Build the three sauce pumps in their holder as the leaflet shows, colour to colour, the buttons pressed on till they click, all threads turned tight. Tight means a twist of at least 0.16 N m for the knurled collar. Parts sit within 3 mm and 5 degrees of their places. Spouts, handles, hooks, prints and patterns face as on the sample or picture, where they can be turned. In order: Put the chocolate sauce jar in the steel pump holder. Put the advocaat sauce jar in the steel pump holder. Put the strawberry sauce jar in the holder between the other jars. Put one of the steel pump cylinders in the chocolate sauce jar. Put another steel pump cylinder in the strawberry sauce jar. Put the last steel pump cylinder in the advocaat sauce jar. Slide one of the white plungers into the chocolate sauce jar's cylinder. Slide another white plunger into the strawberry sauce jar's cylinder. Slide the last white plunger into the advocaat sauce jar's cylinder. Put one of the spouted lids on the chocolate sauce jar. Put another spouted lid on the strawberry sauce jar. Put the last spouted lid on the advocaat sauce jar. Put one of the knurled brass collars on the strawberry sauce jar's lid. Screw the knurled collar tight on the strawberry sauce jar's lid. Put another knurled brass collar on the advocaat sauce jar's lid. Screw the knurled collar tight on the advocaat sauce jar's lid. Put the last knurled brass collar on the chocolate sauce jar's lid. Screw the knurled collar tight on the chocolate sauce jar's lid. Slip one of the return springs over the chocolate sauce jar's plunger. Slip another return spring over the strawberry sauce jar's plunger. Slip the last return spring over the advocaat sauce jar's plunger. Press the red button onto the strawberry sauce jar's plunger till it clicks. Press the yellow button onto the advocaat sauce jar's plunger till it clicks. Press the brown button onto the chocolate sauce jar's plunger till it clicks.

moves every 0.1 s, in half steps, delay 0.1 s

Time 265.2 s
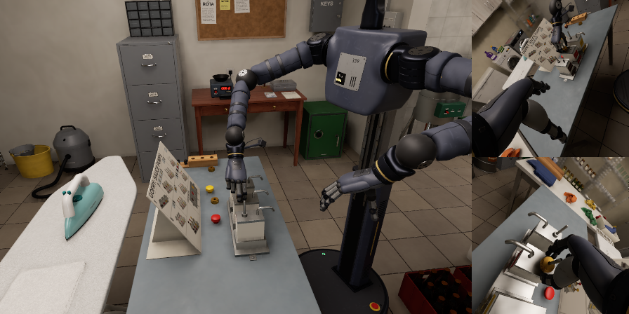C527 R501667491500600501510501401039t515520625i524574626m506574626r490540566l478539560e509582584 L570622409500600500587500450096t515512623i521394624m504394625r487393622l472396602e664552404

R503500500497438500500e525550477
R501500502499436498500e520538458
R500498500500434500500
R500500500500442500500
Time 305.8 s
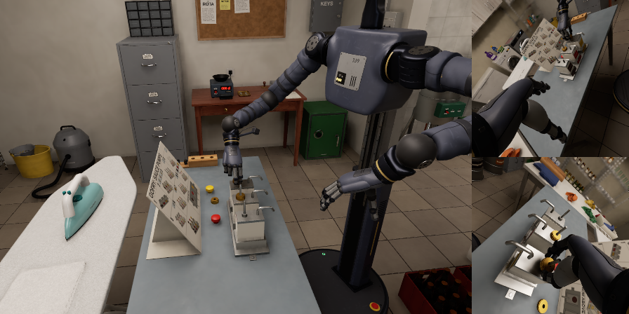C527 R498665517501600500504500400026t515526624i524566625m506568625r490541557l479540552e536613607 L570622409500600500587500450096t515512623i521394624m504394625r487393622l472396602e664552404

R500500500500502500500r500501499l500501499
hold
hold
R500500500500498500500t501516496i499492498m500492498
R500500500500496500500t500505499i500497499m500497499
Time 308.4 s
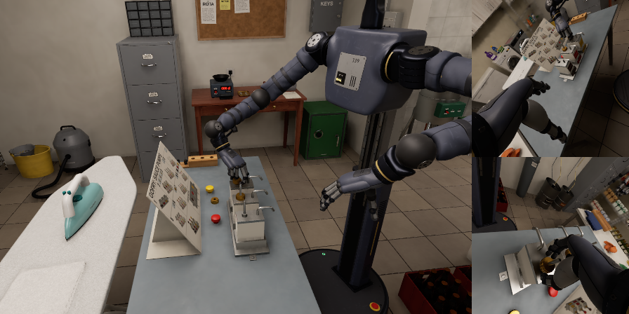C527 R497666517500600500576500435039t515520624i524574625m506574625r490540566l478539559e524605590 L570622409500600500587500450096t515512623i521394624m504394625r487393622l472396602e664552404

Rt500504500i500495500m500495500
Rt500504500i500496500m500495500
Rt500499500i500496500m500495500
Rt500498500i500498500m500500499
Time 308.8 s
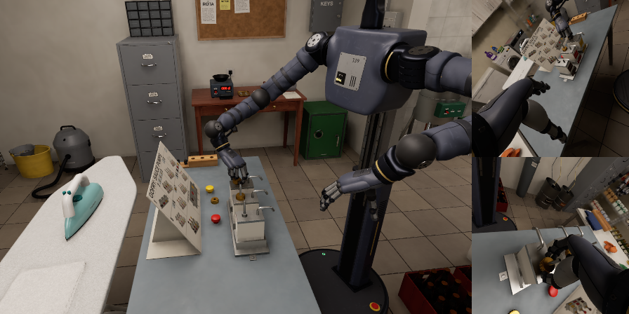C527 R497666517500600500576500435030t515524624i524568625m506568626r490540566l478539559e524605590 L570622409500600500587500450096t515512623i521394624m504394625r487393622l472396602e664552404

Rt501508498i499497499m500497498r500500499
Rt502518496i499493498m500493497r500500497l501500498
Rt502524494i498490497m499489497
Rt502521494r500500497l501500497
R500498500500512500500t502521494i498489497m499488496r500500497
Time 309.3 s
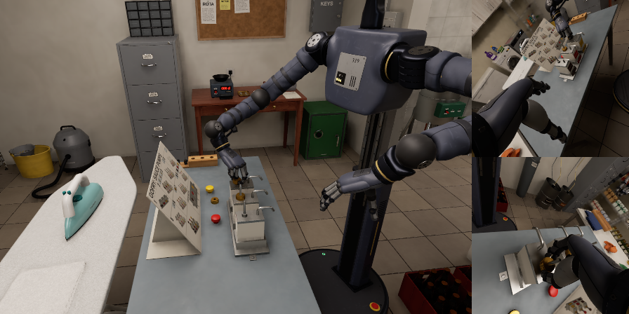C527 R497666517500600500576500435027t515526624i524567625m506567625r490540563l479539557e524605590 L570622409500600500587500450096t515512623i521394624m504394625r487393622l472396602e664552404

R497500500500534500500l501500498
R497500503500560500500t501521494r500500497l500500498
R500500503500586500500i499489497m500489496l500500498e544528567
R500500503500602500500
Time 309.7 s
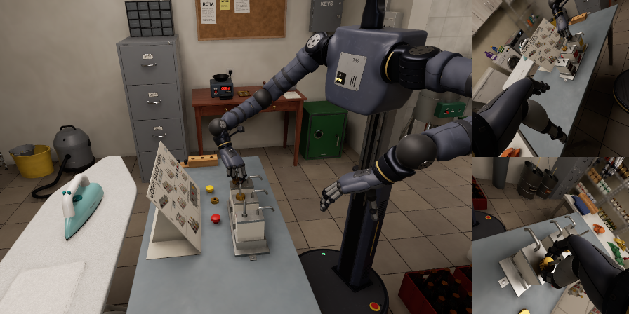C527 R497666517500600501551500414026t515526624i523567625m506567625r490540560l479539555e527607596 L570622408500600500587500450096t515512623i521394624m504394625r487393622l472396602e664552404

R500500500500604500500r500501498l500501498e562534558
R500500500500596500500e572544529
R500500500500582500500e577552503
R500500500500558500500r500501498l500501499e567544487
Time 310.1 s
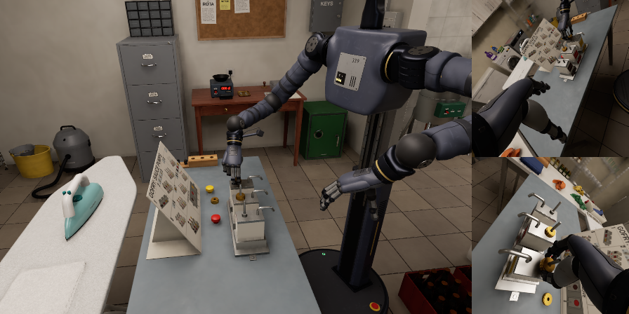C527 R497666517501600500480500402026t515525624i524566625m506567625r490541558l479540552e540615607 L570622409500600500587500450096t515512623i521394624m504394625r487393622l472396602e664552404

R500500500500528500500
R498500501
Rr499502499l500501499
hold
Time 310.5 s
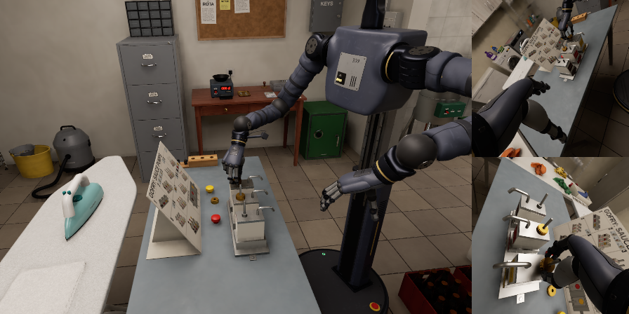C527 R497666517501600500462500408026t515525624i524566625m506567625r490541556l478541552e549621606 L570622408500600500587500450096t515512623i521394624m504394625r487393622l472396602e664552404

hold
hold
Rt501511498i499495499m500494498e506506495
R500500500500496500500t499500500i500499500m500499500
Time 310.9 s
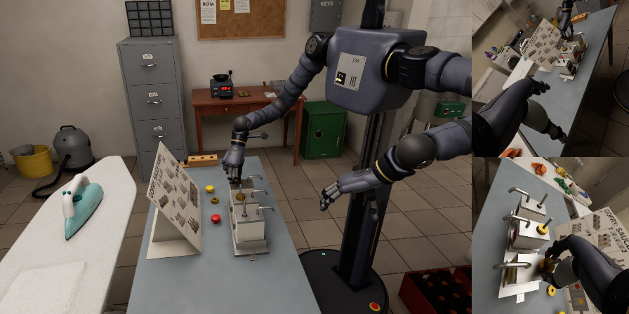C527 R497666517501600500462500408026t515525624i524566625m506567625r490543556l478542551e548621606 L570622409500600500587500450096t515512623i521394624m504394625r487393622l472396602e664552404

R500500500500492500500t500499500i500501500m500502500e505506491
R498500501500484500500t500498500i500503500m500503500e501502492
R500500500500468500500t500497500i500504500m500504500
R500500500500450500500t500496500i500505500m500505500r500499502l500499502
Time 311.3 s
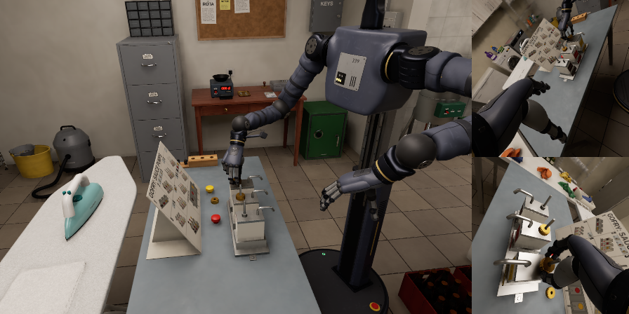C527 R497666517501600500471500404032t515523624i524569625m506569625r490543556l478542551e549622604 L570622409500600500587500450096t515512623i521394624m504394625r487393622l472396602e664552404

R500500500500424500500r501497504l500499503
R498500501500404500500t500499500r500499505l501498505
R497500500500394500500r500499503l501497504
R499500498500394500500r500501504l501498503
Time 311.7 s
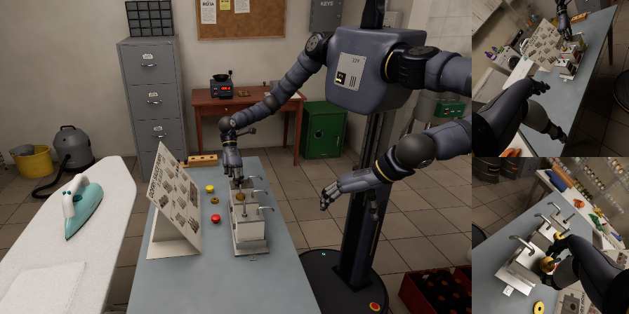C527 R497666517500600501530501405039t515520624i524573625m506574625r490541560l478540555e538616601 L570622409500600500587500450096t515512623i521394624m504394625r487393622l472396602e664552404

R500498497499408498500r500500504l501499504
R502498499499430498500l500501503
R500498500500460500500r500500502l500500502
Rr500499501
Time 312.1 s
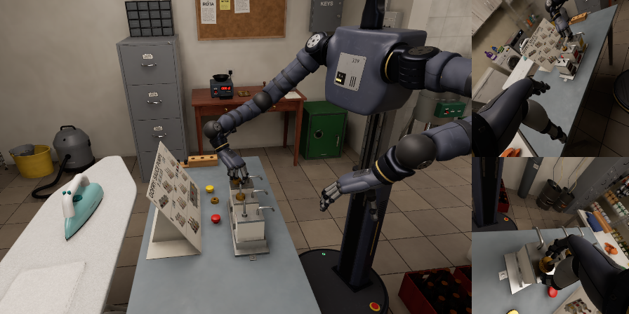C527 R497666517500600500580500439039t515520624i524573625m506574625r490541564l479539559e526608588 L570623408500600500587500450096t515512623i521394624m504394625r487393622l472396602e664552404

Rr500499501
hold
Rt500504500i500496500m500496500r500500501
Rt500505500i500495500m500495500
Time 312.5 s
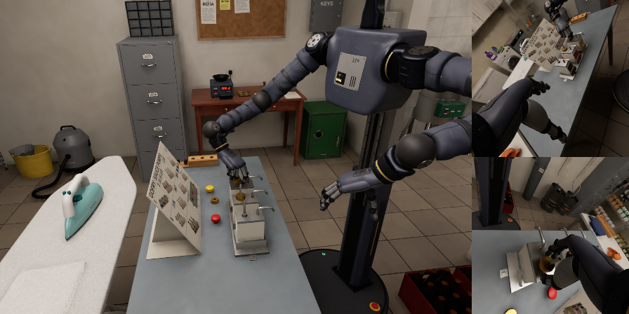C527 R497666517500600500581500441039t515520624i524573625m506574625r490540566l478539560e525607586 L570622409500600500587500450096t515512623i521394624m504394625r487393622l472396602e664552404

Rt500505500i500495500m500495500
Rt500504500i500495500m500495500
R501500502t500504500i499500500m500495500
Rt500499500m500498500
Rt501509498i499495499m500497499r500500499l500501499
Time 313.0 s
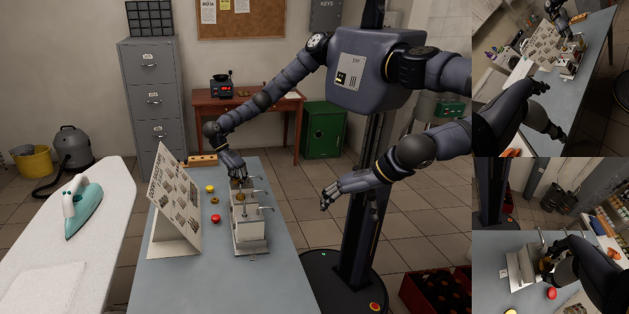C527 R497666517500600500581500441029t515524625i524569626m506567626r490540566l479539560e525608586 L570622409500600500587500450096t515512623i521394624m504394625r487393622l472396602e664552404

Rt502516496i499491498m500494497r500500497l501500497
R498500501500502500500t502515496l501501497
R500500503500522500500t502516496i499491498m500493497r500500497
R500500503500546500500r500500497l501500498
R501500502500574500500r500500497l500500498
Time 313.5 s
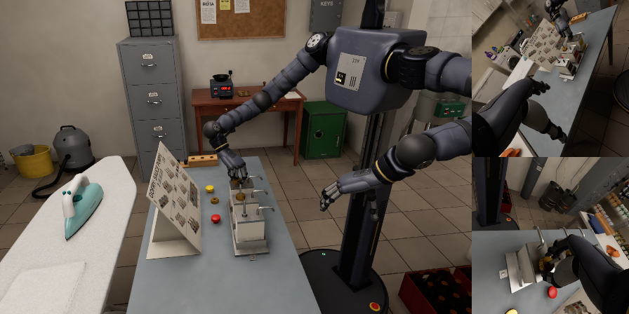C527 R497666517500600500577500436026t515526624i524568625m506567625r490540563l479540557e526608588 L570622408500600500587500450096t515512623i521394624m504394625r487393622l472396602e664552404

R501500502500596500500t503517495i499490497m500492497r500500497l500500498
R503500503500606500500t503520494r500500497l500500498e565536571
R501500502500606500500t504522493i498489497m500490496l500501498
R502500499498590501500r500501498l500501498
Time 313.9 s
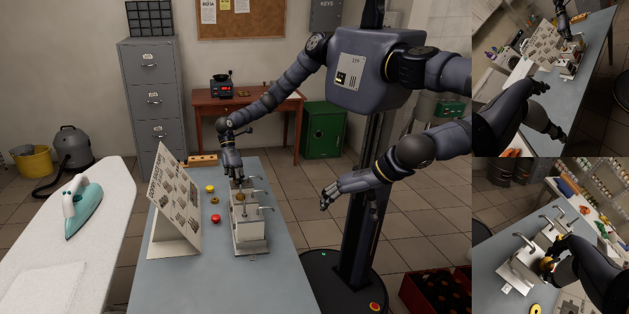C527 R497666517501600501522501402026t514527624i524568625m506567625r490540559l479540554e536615602 L570622409500600500587500450096t515512623i521394624m504394625r487393622l472396602e664552404

R500500500498570501500i498488497r500501498l500501498
R500500500500540500500
R500500500500514500500
Rr499501499l500501499
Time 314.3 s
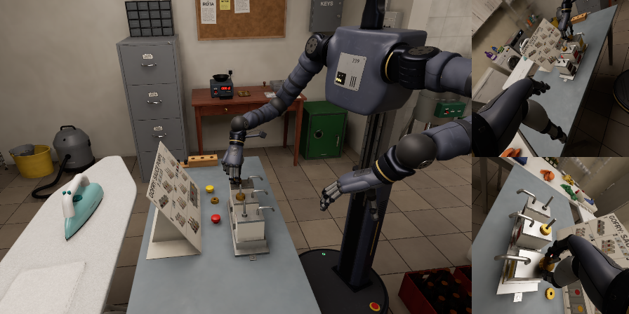C527 R497666517501600500470500405026t514527624i524568625m507567625r490541557l478541552e546620606 L570622409500600500587500450096t515512623i521394624m504394625r487393622l472396602e664552404

hold
Rt503516496i499491498m499493498
R502500499500498500500t501505499i499497499m500497499r501500500
R502500499500496500500t500499500i500501500m500501500r501499501l500499501
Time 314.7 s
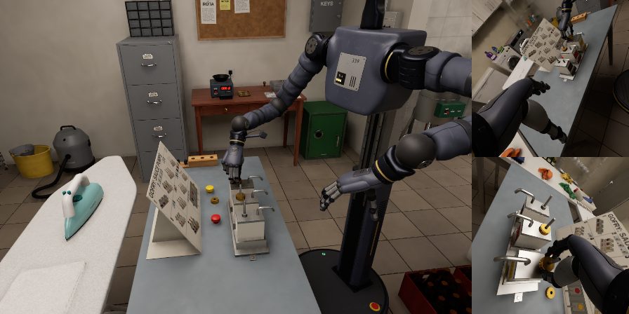C527 R497666517501600500470500405026t514527624i524568625m506567625r490542556l478542551e547620606 L570622409500600500587500450096t515512623i521394624m504394625r487393622l472396602e664552404

R500500500500492500500t500498500i500502500m500502500
R500500500500484500500t500497500i500503500m500503500
R500500500500470500500t500496500i500504500m500504500
R500500500500452500500t500496500i500504500m500505500r500499502l500500502
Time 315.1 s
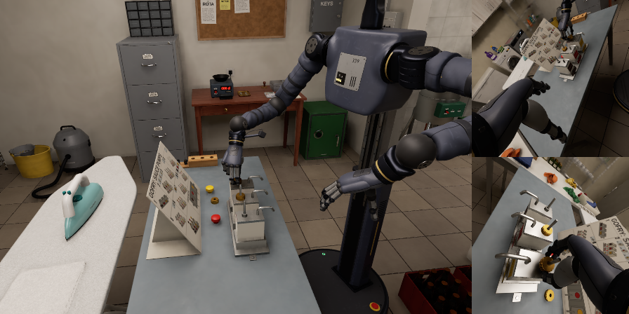C527 R497666517501600500479500402032t514523624i524571625m506569625r491541557l478541552e545619606 L570622409500600500587500450096t515512623i521394624m504394625r487393622l472396602e664552404

R498500501500428500500r499499506l501499503
R498500501500408500500
R497500500500400500500t501499500l501498503
R499498498500400500500r500500502l501498503
